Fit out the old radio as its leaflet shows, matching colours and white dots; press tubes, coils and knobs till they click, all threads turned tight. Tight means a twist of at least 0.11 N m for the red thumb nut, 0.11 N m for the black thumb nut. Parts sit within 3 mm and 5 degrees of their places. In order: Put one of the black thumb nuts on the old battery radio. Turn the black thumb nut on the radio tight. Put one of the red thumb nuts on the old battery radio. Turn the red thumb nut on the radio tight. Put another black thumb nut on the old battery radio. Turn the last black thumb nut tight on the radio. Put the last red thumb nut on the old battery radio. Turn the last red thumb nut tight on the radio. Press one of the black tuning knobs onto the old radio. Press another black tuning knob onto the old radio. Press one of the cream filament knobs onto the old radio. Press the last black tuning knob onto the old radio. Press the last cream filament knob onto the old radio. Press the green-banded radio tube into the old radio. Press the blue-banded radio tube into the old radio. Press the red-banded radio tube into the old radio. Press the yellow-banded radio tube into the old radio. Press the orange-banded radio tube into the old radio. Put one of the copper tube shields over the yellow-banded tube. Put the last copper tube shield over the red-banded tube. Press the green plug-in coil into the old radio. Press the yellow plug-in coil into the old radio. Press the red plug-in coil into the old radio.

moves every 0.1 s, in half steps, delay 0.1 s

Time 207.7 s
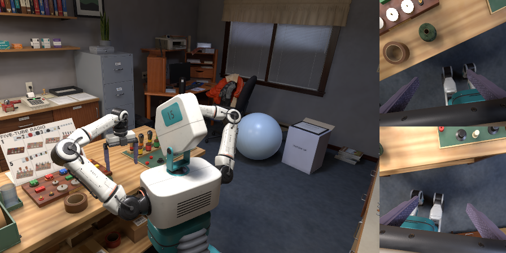C522 R490668565500600500584500555128e563614570 L426668522500600500583500555128e393615456

hold
R500496500 L500496500
R500488500e500488500 L500488500e500488500
R500476500e500474500 L500476500e500474500
R500466500e500464500 L500466500e500464500
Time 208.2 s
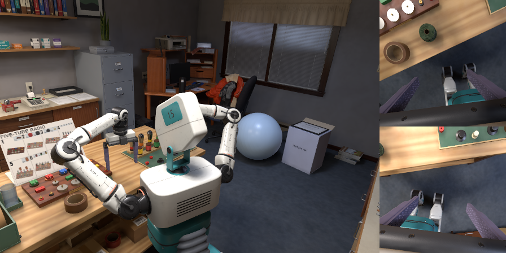C522 R490665565500600500583500555128e563613570 L426666522500600500583500555128e393614456

R500458500e500460500 L500458500e500460500
R500448500e498456498 L500448500e502456502
R500450500e498456498 L500448500e502456502
R500456500e500458500 L500456500e500458500
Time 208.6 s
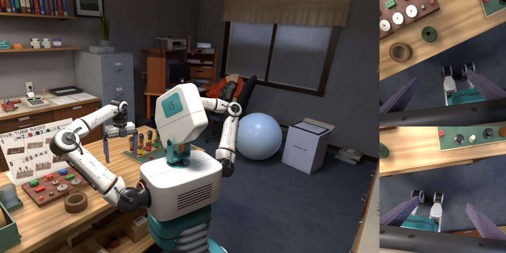C522 R490655565500600500584500555128e563605570 L426655522500600500583500555128e394605456

R500460500e500460500 L500462500e500460500
R500464500e500462500 L500464500e500462500
R500462500e500462500 L500462500e500462500
R500462500e500462500 L500462500e500462500
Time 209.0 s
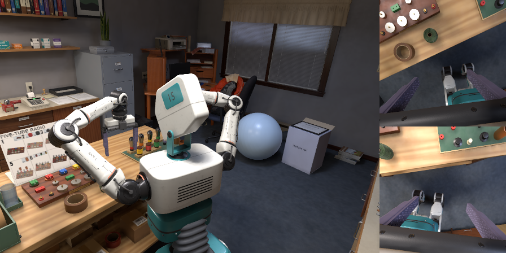C522 R490646565500600500583500555128e563596570 L426647522500600500583500555128e394596456

R500462500e500462500 L500462500e500462500
R500464500e500462500 L500464500e500462500
R500464500e500462500 L500464500e500462500
R500464500e500462502 L500462500e500462500
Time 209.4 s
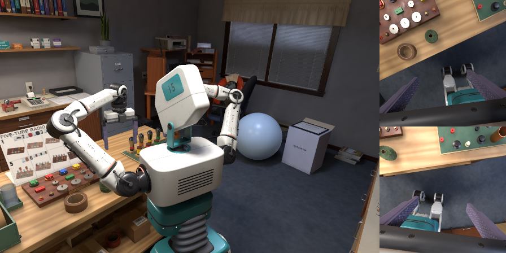C522 R490638565500600500583500555128e563587570 L426638522500600500583500555128e394588456

R500462500e500460502 L500460500e500460500
R500458500e500458500 L500460500e500460500
R500458500e500460500 L500460500e500460500
R500462500e500460500 L500462500e500460500
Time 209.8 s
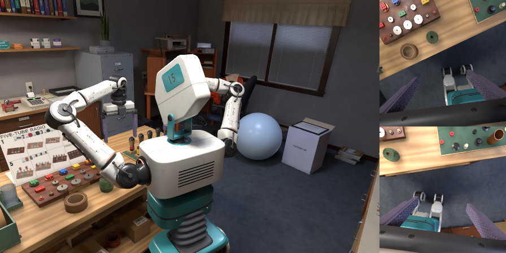C522 R490629565500600500584500555128e563578570 L426629522500600500583500555128e394579456

R500470500e502462502 L500470500e498462500
R500480500e502472502 L500482500e496472498
L500492500
hold
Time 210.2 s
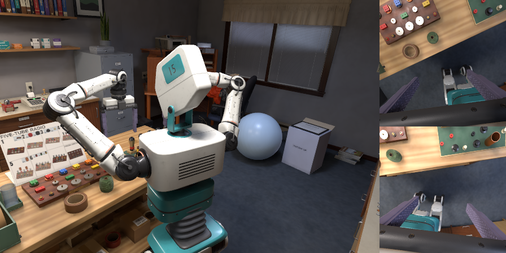C522 R490623565500600500584500555128e563570570 L426624522500600500583500555128e393571456

hold
hold
hold
L496500502502498500500
L487500513504492498500
